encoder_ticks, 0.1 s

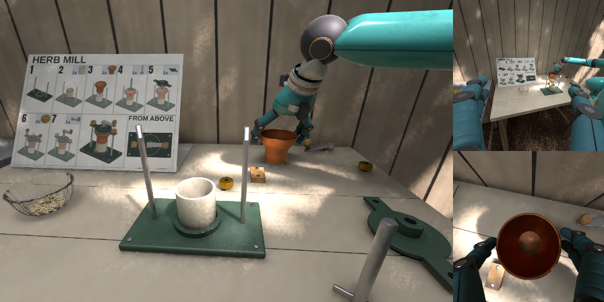R joints 50 69 -37 102 53 -74 144, 567 -371 69, 49 -10 -87, -23 -97 -1, 103, tips 0 -61 146, 12 59 146, -12 61 147. L joints 13 44 82 117 -55 104 -109, 247 440 376, 68 -72 -11, -73 -69 0, 126, tips 0 75 145, 12 -74 147, -12 -74 147. Torso joints 468. Base. Head -26 23. Camera 191 -41 234, 83 -41 -39, -44 -90 0
2613,2829,1628,3204,2646,1211,3687,103,0,-61,146,12,59,146,-12,61,147,2194,2551,2985,3376,1422,3228,804,126,0,75,145,12,-74,147,-12,-74,147,468,0,0,2048,1750,2308

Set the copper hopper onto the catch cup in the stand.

2613,2829,1628,3204,2646,1211,3687,98,0,-59,146,12,53,146,-12,57,147,2194,2551,2985,3376,1422,3228,804,126,0,75,145,12,-74,147,-12,-74,147,468,0,0,2048,1751,2308
